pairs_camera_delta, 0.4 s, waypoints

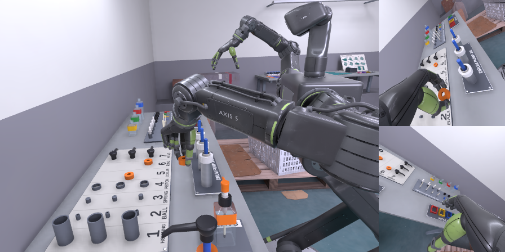R 183 -298 1127, 4 95 31, -98 -2 20, 96, tips 15 -12 123, 21 106 124, 4 106 125, -13 107 122, -28 104 102. L -13 88 615, 4 95 31, 40 27 -88, 26, tips 15 -26 124, 24 -67 125, 6 -68 125, -9 -41 57, -21 -41 52. Base. Camera 413, -4 -95 -31

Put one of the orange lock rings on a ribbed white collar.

R: position x=+0 y=+0 z=+0 | L: position x=+47 y=-64 z=+40 rotation rx=-0.5 ry=-14.1 rz=-4.8 grip=-15 thumb thumb_x=+1 thumb_y=-10 thumb_z=-2 index index_x=-1 index_y=+4 index_z=-1 middle middle_x=+1 middle_y=+5 middle_z=-1 ring ring_x=-1 ring_y=-2 ring_z=-1 little little_x=+0 little_y=-1 little_z=-2 | base forward=+0 left=+0 turn_left=-0.1
